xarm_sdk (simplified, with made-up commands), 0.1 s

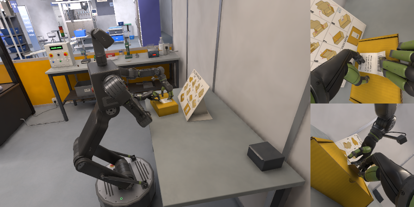R 400 67 881, 70 -37 -61, 68 7 73, 0, tips 15 42 124, 23 55 125, 7 52 125, -10 43 56, -22 42 51. L 478 85 875, -10 18 -98, -48 85 21, 47, tips 15 -14 124, 23 -74 124, 6 -78 124, -10 -40 66, -21 -39 60. Base. Camera -82 -1120 1530, 31 82 -47, 92 -39 -8
right.set_servo_cartesian([399.9, 66.6, 880.6, 129.8, 17.7, 76.2])
right.set_gripper_position(0)
right.move_thumb(15.1, 42.0, 124.3)
right.move_index(23.5, 54.6, 124.5)
right.move_middle(6.7, 52.2, 125.1)
right.move_ring(-10.2, 42.7, 55.7)
right.move_little(-22.0, 42.1, 50.7)
left.set_servo_cartesian([478.4, 85.5, 875.1, 167.8, 0.1, -150.4])
left.set_gripper_position(413)
left.move_thumb(15.0, -14.3, 124.4)
left.move_index(23.3, -74.1, 124.4)
left.move_middle(6.0, -77.8, 124.2)
left.move_ring(-9.9, -40.2, 66.0)
left.move_little(-21.3, -39.0, 59.6)
base.move(0.0, 0.0, 0.0)

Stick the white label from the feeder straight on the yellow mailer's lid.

right.set_servo_cartesian([400.0, 67.0, 881.0, 129.9, 17.7, 76.3])
right.move_thumb(15.1, 48.0, 122.3)
right.move_index(22.5, 50.6, 122.5)
right.move_middle(5.7, 49.2, 123.1)
right.move_ring(-10.4, 43.0, 55.5)
right.move_little(-21.2, 41.3, 51.3)
left.set_servo_cartesian([475.7, 89.1, 865.5, 166.4, 0.0, -150.4])
left.set_gripper_position(457)
left.move_thumb(15.2, -14.2, 124.4)
left.move_index(24.3, -83.1, 125.4)
left.move_middle(7.0, -79.8, 126.2)
left.move_ring(-9.8, -40.3, 66.6)
left.move_little(-20.5, -39.1, 59.6)
base.move(-0.1, 0.2, 0.0)
